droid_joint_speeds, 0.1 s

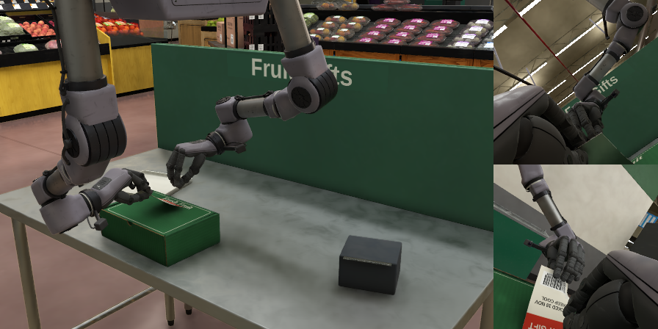R joints -18 17 96 88 -73 -91, 273 -148 938, 4 54 -84, 26 81 53, 0, tips 15 41 125, 21 51 126, 5 50 125, -11 51 122, -29 52 109. L joints -6 -4 67 95 -88 -119, 265 -42 940, 6 -87 -50, -3 50 -87, 0, tips 15 -41 124, 21 -51 125, 5 -53 125, -11 -47 121, -28 -49 110. Torso joints 697. Base. Camera -838 656 1423, 69 -65 -31, -69 -72 -2

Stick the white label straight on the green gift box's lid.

[0.07, -0.24, -0.21, -0.19, -0.02, -0.15, 1.00, 0.000, 0.000, 0.000, 0.000, 0.000, 0.000, 0.000, 0.000, 0.000, 0.000, 0.000, 0.000, 0.000, 0.000, 0.000, 0.19, 0.09, -0.47, 0.09, -0.06, -0.27, 1.00, 0.000, 0.000, 0.000, 0.000, 0.000, 0.000, 0.000, 0.000, 0.000, 0.000, 0.000, 0.000, 0.000, 0.000, 0.000, 0.000, 0.000, 0.000, 0.00]
